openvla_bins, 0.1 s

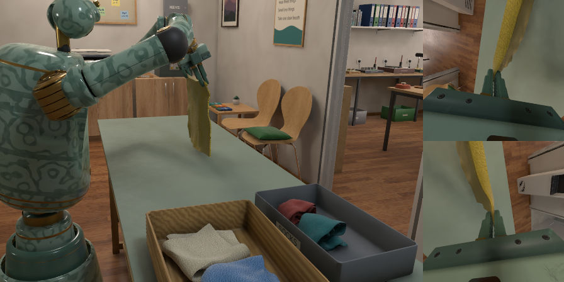R -27 -207 1335, 39 83 40, 86 -48 15, 6. L -100 -275 1563, 41 83 39, -86 49 -15, 4. Base. Camera 469, 2 -96 -28

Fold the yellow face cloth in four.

125 133 128 127 128 129 16 125 133 128 128 128 130 0 128 128 128
